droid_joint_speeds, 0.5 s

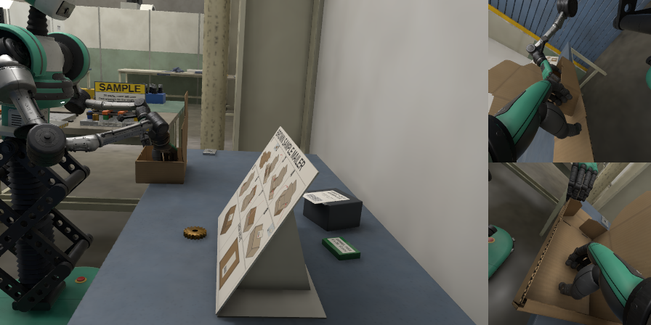R joints 36 29 -40 96 67 -75 -48, 450 -52 817, 1 -1 -100, 8 100 -1, 39, tips 15 18 124, 21 71 125, 4 72 125, -12 72 122, -27 74 109. L joints -15 48 3 122 93 -59 -81, 364 188 847, 32 -27 -91, -5 95 -30, 55, tips 15 -12 124, 21 -82 125, 4 -82 125, -12 -82 122, -27 -84 109. Torso joints 269. Base. Camera 660 -1420 1232, 6 96 -26, 100 -5 6

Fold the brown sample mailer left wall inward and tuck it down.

[0.00, 0.00, 0.00, 0.00, 0.00, 0.00, 0.00, 0.49, -0.002, 0.007, 0.001, 0.001, 0.002, 0.001, 0.000, 0.000, 0.000, 0.000, 0.000, 0.000, 0.000, 0.000, 0.000, 0.56, -0.19, -0.54, -0.14, -0.36, 0.04, 0.33, 0.42, 0.000, 0.000, 0.000, 0.000, 0.000, 0.000, 0.000, 0.000, 0.000, 0.000, 0.000, 0.000, 0.000, 0.000, 0.000, 0.000, 0.000, 0.000, 0.000]
